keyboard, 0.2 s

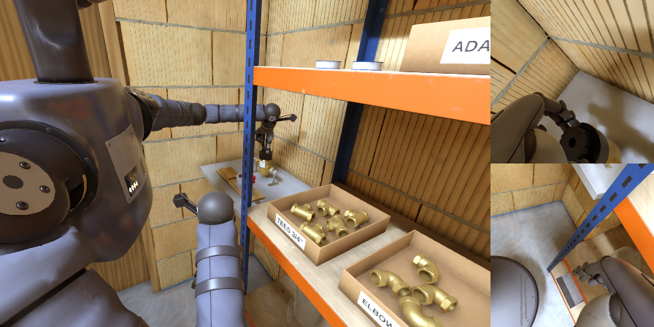R -70 472 404, -28 92 -26, 44 36 82, 96, tips 15 -12 123, 21 106 124, 4 106 125, -13 107 122, -28 104 102. L 114 369 1027, 0 100 -1, 13 -1 -99, 41, tips 15 -18 125, 23 -74 126, 7 -75 126, -9 -40 66, -21 -39 60. Base. Camera 1374, 1 40 92, 100 -3 0

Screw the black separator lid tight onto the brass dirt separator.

L> d1 x9 thumb 0 -3 0 index 0 5 0 middle 0 4 0
